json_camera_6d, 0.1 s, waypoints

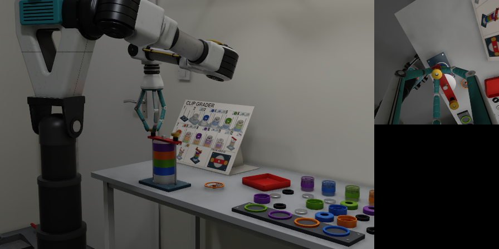R -127 15 1829, 1 99 14, 97 2 -23, 24, tips 0 -18 199, 17 9 199, -16 9 200. Base. Camera 1283, -1 -99 -14
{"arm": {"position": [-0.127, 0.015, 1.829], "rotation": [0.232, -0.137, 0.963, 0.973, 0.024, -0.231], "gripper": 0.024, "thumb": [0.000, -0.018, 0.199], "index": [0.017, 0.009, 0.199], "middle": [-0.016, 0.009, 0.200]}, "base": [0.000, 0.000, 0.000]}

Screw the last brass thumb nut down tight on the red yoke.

{"arm": {"position": [-0.127, 0.015, 1.829], "rotation": [0.215, -0.145, 0.966, 0.977, 0.025, -0.214], "gripper": 0.011, "thumb": [0.000, -0.017, 0.199], "index": [0.018, 0.009, 0.199], "middle": [-0.015, 0.009, 0.200]}, "base": [0.000, 0.000, 0.000]}
